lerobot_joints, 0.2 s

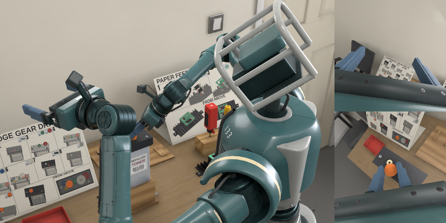R joints 105 50 -108 127 -125 59 79, 485 -128 321, 63 22 -75, 22 -97 -10, 28. L joints 70 59 -10 119 -113 77 29, 473 295 680, 95 -30 -11, -30 -95 6, 110. Torso joints 445. Base. Camera -97 1033 1184, 32 -80 -52, -93 -37 0
{"right_j1.pos": 105.5, "right_j2.pos": 49.6, "right_j3.pos": -108.2, "right_j4.pos": 126.5, "right_j5.pos": -125.3, "right_j6.pos": 59.3, "right_j7.pos": 79.3, "right_grip.pos": 25, "left_j1.pos": 70.1, "left_j2.pos": 59.3, "left_j3.pos": -10.3, "left_j4.pos": 119.2, "left_j5.pos": -112.6, "left_j6.pos": 76.7, "left_j7.pos": 29.3, "left_grip.pos": 100, "t1.pos": 444.8, "forward.pos": 0.0, "left.pos": 0.0, "turn_left.pos": 0.0}

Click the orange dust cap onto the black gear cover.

{"right_j1.pos": 105.2, "right_j2.pos": 47.6, "right_j3.pos": -109.3, "right_j4.pos": 123.0, "right_j5.pos": -125.5, "right_j6.pos": 57.3, "right_j7.pos": 78.7, "right_grip.pos": 13, "left_j1.pos": 70.2, "left_j2.pos": 59.3, "left_j3.pos": -10.3, "left_j4.pos": 119.3, "left_j5.pos": -112.6, "left_j6.pos": 76.7, "left_j7.pos": 29.4, "left_grip.pos": 100, "t1.pos": 444.9, "forward.pos": -0.1, "left.pos": -0.1, "turn_left.pos": 0.0}
